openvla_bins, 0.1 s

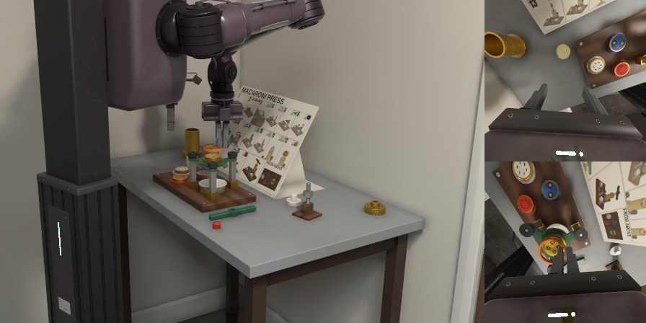R -59 -51 1779, -1 96 29, 98 -5 22, 6. L -233 -124 2025, -2 96 29, 9 29 -95, 70. Base. Camera 630, 2 -96 -29

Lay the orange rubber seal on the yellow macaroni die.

127 132 129 128 128 128 14 128 128 128 128 128 128 161 128 128 128
